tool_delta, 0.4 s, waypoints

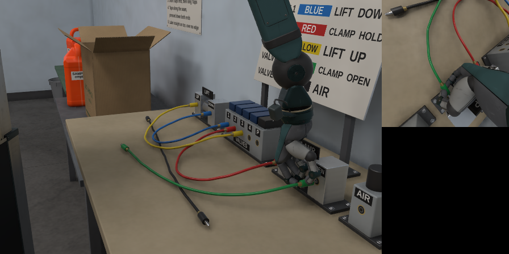R 240 364 712, 47 72 -51, -33 68 66, 1, tips 19 36 105, 18 58 107, 6 45 63. Base. Camera 406, 0 32 95, 100 -1 0

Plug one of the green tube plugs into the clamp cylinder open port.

R492498502500500500499t500516491i504484489m500500500
